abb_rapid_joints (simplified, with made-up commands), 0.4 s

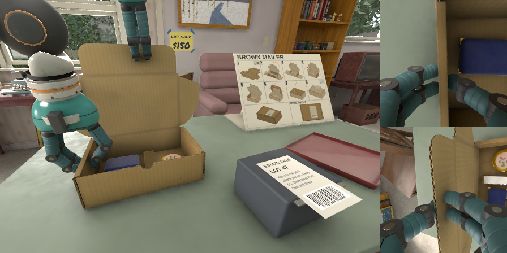R joints 114 38 -72 86 -107 90 70, 600 -21 263, 45 -6 -89, -90 -5 -44, 1, tips 0 -9 145, 12 8 147, -12 10 147. L joints 95 50 -83 102 -107 74 -14, 511 106 54, 18 1 -98, 0 -100 -1, 5, tips 0 11 144, 12 -12 146, -12 -10 146. Torso joints 437. Base. Camera 193 -24 250, 89 -24 -39, -26 -97 0
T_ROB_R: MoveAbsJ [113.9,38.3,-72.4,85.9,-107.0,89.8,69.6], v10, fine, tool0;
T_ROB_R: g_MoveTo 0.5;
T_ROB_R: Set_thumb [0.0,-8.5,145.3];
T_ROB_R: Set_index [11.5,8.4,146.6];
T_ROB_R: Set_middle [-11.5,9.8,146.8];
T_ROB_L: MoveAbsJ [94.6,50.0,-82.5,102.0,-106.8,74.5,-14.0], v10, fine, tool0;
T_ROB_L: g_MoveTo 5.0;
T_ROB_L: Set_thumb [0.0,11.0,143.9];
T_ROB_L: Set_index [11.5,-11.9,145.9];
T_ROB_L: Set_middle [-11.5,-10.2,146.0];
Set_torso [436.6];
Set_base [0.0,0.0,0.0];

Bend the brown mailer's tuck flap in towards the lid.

T_ROB_R: MoveAbsJ [113.7,37.3,-72.3,82.9,-105.5,90.2,67.4], v30, fine, tool0;
T_ROB_R: g_MoveTo 0.0;
T_ROB_R: Set_thumb [0.0,5.0,139.0];
T_ROB_R: Set_index [11.5,0.2,143.2];
T_ROB_R: Set_middle [-11.5,-1.2,141.8];
T_ROB_L: MoveAbsJ [94.5,50.0,-82.5,101.9,-106.8,74.4,-14.2], v10, fine, tool0;
T_ROB_L: g_MoveTo 0.0;
T_ROB_L: Set_thumb [0.0,1.6,139.2];
T_ROB_L: Set_index [11.5,-2.9,142.6];
T_ROB_L: Set_middle [-11.5,-3.1,143.4];
